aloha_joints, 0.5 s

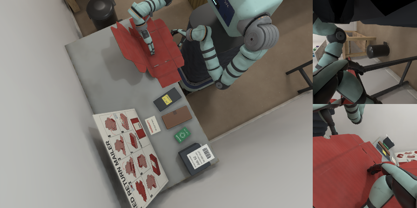R joints 40 18 -12 103 102 -123 -4, 469 -79 805, 1 2 -100, 2 100 2, 81, tips 12 -22 97, 18 98 99, 3 101 97. L joints 30 21 -66 134 23 -92 6, 316 -46 783, 66 3 -75, -1 100 3, 72, tips 13 3 104, 18 -82 105, 7 -82 105. Torso joints 178. Base. Camera 660 413 1772, -8 -16 -98, -90 44 0
[0.525, 0.361, -1.152, 2.345, 0.399, -1.613, 0.110, 0.90, 0.013, 0.003, 0.104, 0.018, -0.082, 0.105, 0.007, -0.082, 0.105, 0.705, 0.307, -0.209, 1.790, 1.778, -2.148, -0.062, 1.00, 0.012, -0.022, 0.097, 0.018, 0.098, 0.099, 0.003, 0.101, 0.097, 0.178, 0.000, 0.000, 0.000]

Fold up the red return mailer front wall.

[0.600, 0.288, -0.982, 2.405, 0.640, -1.823, 0.109, 0.89, 0.013, 0.003, 0.104, 0.018, -0.082, 0.105, 0.003, -0.080, 0.105, 0.695, 0.295, -0.211, 1.769, 1.757, -2.145, -0.086, 1.00, 0.013, -0.015, 0.100, 0.018, 0.095, 0.100, 0.004, 0.098, 0.099, 0.176, 0.000, 0.000, 0.000]
